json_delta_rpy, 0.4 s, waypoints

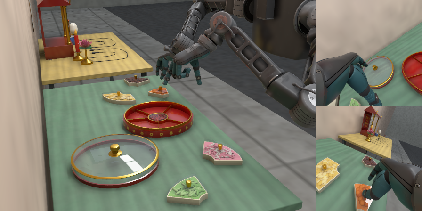R 384 -444 114, 30 -5 -95, 11 -99 9, 18, tips 15 23 125, 16 70 125, 6 43 74, -10 40 66. L 493 130 272, 8 -11 -99, -99 11 -9, 72, tips 15 12 123, 15 -106 124, 6 -44 75, -10 -40 66. Base. Camera 903 1156 648, -28 -88 -38, -95 31 -3

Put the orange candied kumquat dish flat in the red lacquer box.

{"right": {"position": {"x": -10.8, "y": -12.9, "z": -31.3}, "rotation": {"roll": 2.7, "pitch": -1.2, "yaw": 3.0}, "grip": 0.21, "thumb": {"thumb_x": -0.1, "thumb_y": -1.4, "thumb_z": 0.4}, "index": {"index_x": -0.1, "index_y": 1.5, "index_z": -0.1}, "middle": {"middle_x": 0.0, "middle_y": 0.1, "middle_z": 0.4}, "ring": {"ring_x": 0.0, "ring_y": 0.0, "ring_z": -0.8}}, "left": {"position": {"x": 0.4, "y": 0.2, "z": -0.1}, "grip": 0.74, "thumb": {"thumb_x": -0.1, "thumb_y": -0.4, "thumb_z": 0.1}, "index": {"index_x": 0.2, "index_y": -0.1, "index_z": 0.5}, "middle": {"middle_x": -0.5, "middle_y": 0.7, "middle_z": -0.2}, "ring": {"ring_x": 0.0, "ring_y": 0.0, "ring_z": -0.1}}}
